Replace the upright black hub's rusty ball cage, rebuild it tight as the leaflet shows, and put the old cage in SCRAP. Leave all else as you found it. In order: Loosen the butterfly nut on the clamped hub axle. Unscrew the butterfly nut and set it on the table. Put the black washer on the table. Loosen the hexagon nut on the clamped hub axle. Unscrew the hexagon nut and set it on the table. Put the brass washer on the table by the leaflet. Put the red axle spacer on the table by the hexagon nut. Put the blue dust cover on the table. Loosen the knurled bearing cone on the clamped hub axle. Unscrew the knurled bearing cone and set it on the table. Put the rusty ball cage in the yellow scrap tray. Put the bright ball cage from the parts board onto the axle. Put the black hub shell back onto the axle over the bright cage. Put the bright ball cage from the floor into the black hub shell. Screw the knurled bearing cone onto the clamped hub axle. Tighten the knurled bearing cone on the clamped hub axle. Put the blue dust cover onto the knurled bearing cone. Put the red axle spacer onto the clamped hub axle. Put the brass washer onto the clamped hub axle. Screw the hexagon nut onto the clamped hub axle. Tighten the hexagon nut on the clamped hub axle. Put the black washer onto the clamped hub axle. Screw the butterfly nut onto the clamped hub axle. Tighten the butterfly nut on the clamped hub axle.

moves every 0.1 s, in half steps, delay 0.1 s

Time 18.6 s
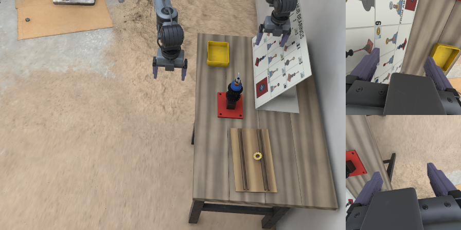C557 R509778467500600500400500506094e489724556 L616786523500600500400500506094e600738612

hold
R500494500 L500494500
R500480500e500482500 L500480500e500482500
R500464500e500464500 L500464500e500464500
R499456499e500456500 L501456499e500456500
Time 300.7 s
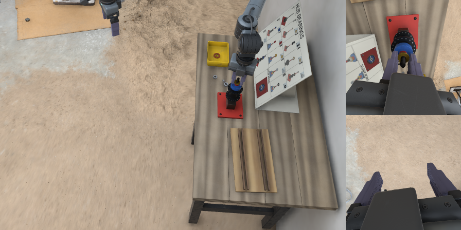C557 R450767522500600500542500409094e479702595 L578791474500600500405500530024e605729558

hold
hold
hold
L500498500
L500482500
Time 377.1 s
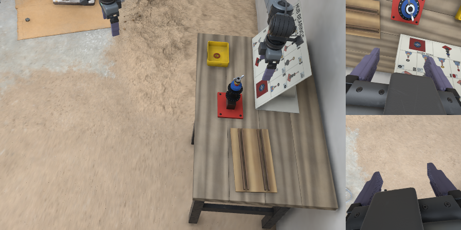C557 R450767522500600500542500409094e479702595 L599767473500600500505500600094e600729561

hold
hold
hold
hold
hold
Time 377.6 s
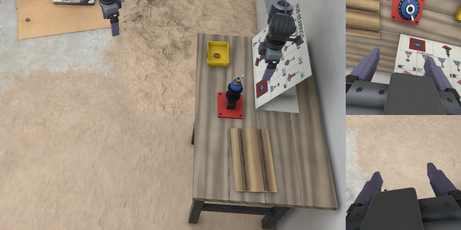C557 R450767522500600500542500409094e479702595 L599767473500600500505500600094e600729561

done
